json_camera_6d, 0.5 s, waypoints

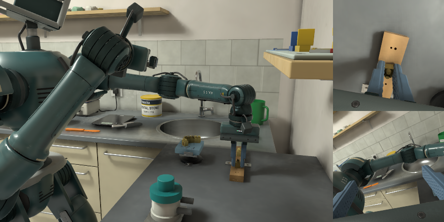R -88 -129 671, 6 -15 99, 97 23 -2, 110. L 220 158 872, 0 98 21, -96 -6 27, 15. Base. Camera 384, -1 -98 -22
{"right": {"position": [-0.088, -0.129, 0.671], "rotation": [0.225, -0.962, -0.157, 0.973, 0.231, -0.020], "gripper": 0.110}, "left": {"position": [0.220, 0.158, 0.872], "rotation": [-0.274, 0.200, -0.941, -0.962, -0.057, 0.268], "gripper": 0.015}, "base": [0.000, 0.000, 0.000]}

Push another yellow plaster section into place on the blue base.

{"right": {"position": [-0.088, -0.129, 0.671], "rotation": [0.225, -0.962, -0.157, 0.973, 0.231, -0.021], "gripper": 0.110}, "left": {"position": [0.210, 0.099, 0.866], "rotation": [-0.215, 0.211, -0.954, -0.977, -0.044, 0.210], "gripper": 0.000}, "base": [0.000, 0.000, 0.000]}
